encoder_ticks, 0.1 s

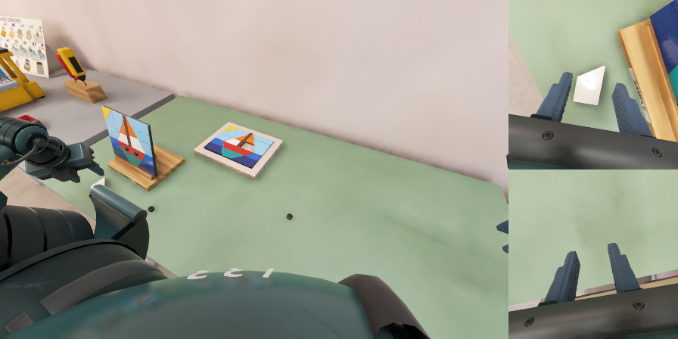R joints 111 59 -108 107 -80 87 -41, 440 -280 141, 0 0 -100, 100 -4 0, 35. L joints 120 136 -110 118 -123 82 38, 201 626 60, 25 33 -91, 82 -58 1, 49. Torso joints 351. Base. Head 29 46. Camera 100 39 461, 61 33 -72, 48 -88 0
3307,2714,817,3263,1140,3033,1579,35,3408,3596,800,3393,654,2976,2486,49,351,0,0,2048,2373,2569

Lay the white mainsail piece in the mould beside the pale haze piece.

3308,2714,818,3262,1140,3034,1579,35,3411,3600,772,3387,632,2956,2496,49,350,0,0,2048,2371,2569
